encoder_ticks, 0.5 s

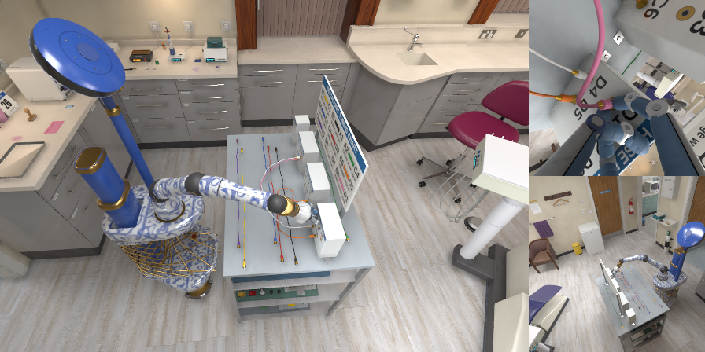R joints 35 46 19 51 18 46 -45, 771 -225 1018, 73 14 -67, 65 13 75, 23, tips 0 29 102, 11 -5 140, -8 -16 136. Torso joints 410. Base. Camera 489 -797 1968, 6 65 -75, 100 -7 2
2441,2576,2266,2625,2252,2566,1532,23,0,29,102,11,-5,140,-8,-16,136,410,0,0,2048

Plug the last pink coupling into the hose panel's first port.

2425,2605,2260,2583,2245,2570,1538,9,0,29,102,-11,-4,130,10,-2,131,410,0,0,2048
